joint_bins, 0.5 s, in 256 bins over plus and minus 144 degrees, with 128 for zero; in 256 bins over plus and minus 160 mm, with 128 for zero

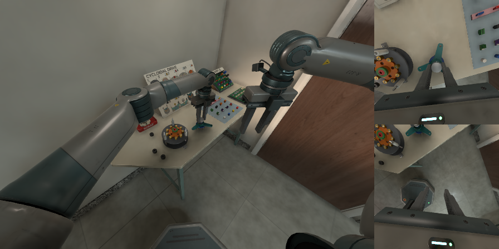R joints 106 56 -84 131 -71 98 -104, 439 -264 1008, 0 0 -100, 0 -100 0, 50. L joints 85 -9 -87 50 83 -90 88, 696 -130 836, 0 0 -100, 49 -87 0, 33. Torso joints 619. Base. Camera 137 -8 1347, 71 -5 -70, -7 -100 0

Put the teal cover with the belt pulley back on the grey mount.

128 128 128 128 128 128 128 100 129 128 129 128 128 127 128 45 128 128 128 128
